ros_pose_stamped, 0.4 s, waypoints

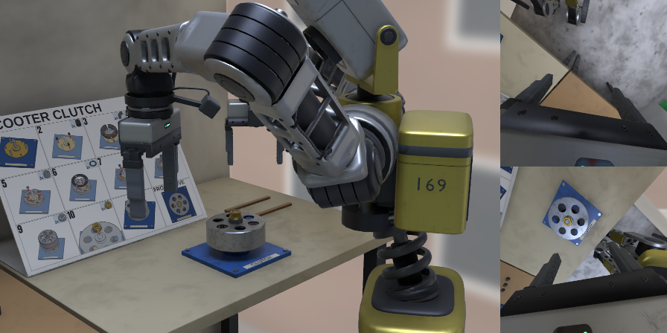R 290 -199 235, 1 -1 -100, -94 -33 -1, 90. L 319 248 297, 0 0 -100, 0 100 0, 110. Base. Camera -76 1138 618, 26 -92 -28, -96 -27 -1
right_pose: {position: {x: 0.2898, y: -0.1988, z: 0.2349}, orientation: {x: 0.815, y: -0.579, z: 0.009, w: 0.001}}
right_gripper: {position: 0.0902}
left_pose: {position: {x: 0.3186, y: 0.2480, z: 0.2965}, orientation: {x: 0.000, y: -1.000, z: 0.000, w: 0.000}}
left_gripper: {position: 0.1100}
base: {forward: 0.0000, left: 0.0000, turn_left: 0.000}

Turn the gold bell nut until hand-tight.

right_pose: {position: {x: 0.2833, y: -0.1947, z: 0.2429}, orientation: {x: 0.815, y: -0.579, z: 0.006, w: 0.002}}
left_pose: {position: {x: 0.3187, y: 0.2477, z: 0.2965}, orientation: {x: 0.000, y: -1.000, z: 0.000, w: 0.000}}
base: {forward: -0.0002, left: 0.0000, turn_left: 0.000}
